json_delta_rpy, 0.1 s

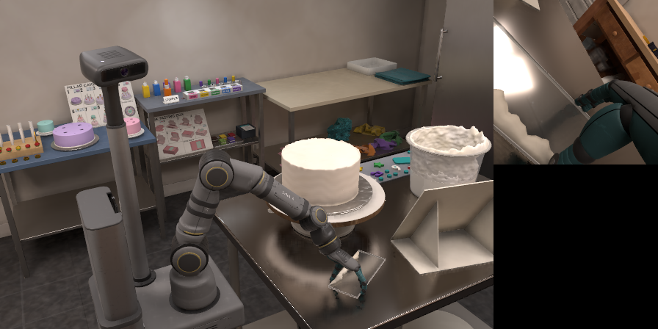R 452 -207 11, 0 -1 -100, 48 -88 1, 81, tips 13 -9 104, 18 87 105, 4 88 105. Base. Camera -232 -1076 895, 37 83 -42, 90 -42 -4

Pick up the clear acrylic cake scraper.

{"arm": {"position": {"x": -10.6, "y": -5.1, "z": 0.0}, "grip": 0.86}}
